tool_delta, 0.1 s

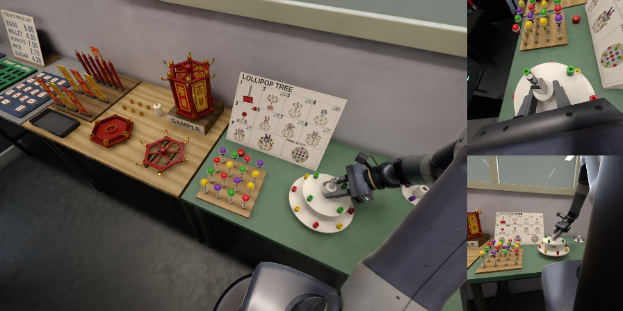R 312 633 340, -70 71 12, 17 0 99, 33. Base. Camera 757, 0 80 61, 100 0 0

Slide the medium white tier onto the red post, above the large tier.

R494500506500500500488 B500500500
